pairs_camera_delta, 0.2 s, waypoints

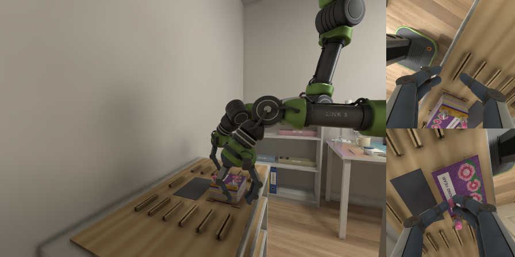R 116 159 721, 3 99 12, 74 6 -67, 5, tips 0 -12 144, 12 12 146, -12 9 146. L 123 183 481, 3 99 12, -99 2 10, 34, tips 0 26 146, 12 -25 147, -12 -25 147. Base. Camera 357, -3 -99 -11

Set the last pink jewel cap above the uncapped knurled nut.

R: position x=+7 y=-3 z=-31 rotation rx=-0.4 ry=-11.6 rz=-1.4 grip=-5 thumb thumb_x=+0 thumb_y=+5 thumb_z=-2 index index_x=+0 index_y=-5 index_z=-2 middle middle_x=+0 middle_y=-3 middle_z=-1 | L: rotation rx=+0.0 ry=-0.8 rz=-0.1 grip=-1 thumb thumb_x=+0 thumb_y=+0 thumb_z=+0 index index_x=+0 index_y=+0 index_z=+0 middle middle_x=+0 middle_y=+0 middle_z=+0 | base forward=+0 left=+0 turn_left=+0.0
